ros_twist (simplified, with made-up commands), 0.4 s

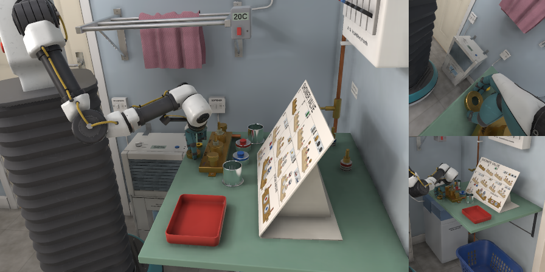R 403 -276 16, 0 0 -100, 26 97 0, 46, tips 15 16 124, 24 77 126, 6 76 126, -10 43 56, -22 42 51. Base. Camera 28 -1309 592, 34 84 -43, 91 -41 -7

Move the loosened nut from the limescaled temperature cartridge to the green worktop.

twist: {linear: {x: 0.002, y: -0.003, z: 0.095}, angular: {x: 0.00, y: 0.00, z: -0.14}}
gripper: {position: 0.068}
thumb: {thumb_x: 0.000, thumb_y: -0.030, thumb_z: 0.001}
index: {index_x: 0.000, index_y: 0.026, index_z: 0.001}
middle: {middle_x: 0.000, middle_y: 0.029, middle_z: 0.001}
ring: {ring_x: 0.001, ring_y: -0.003, ring_z: 0.007}
little: {little_x: 0.000, little_y: -0.003, little_z: 0.006}
cmd_vel: {linear: {x: 0.000, y: 0.000}, angular: {z: 0.000}}
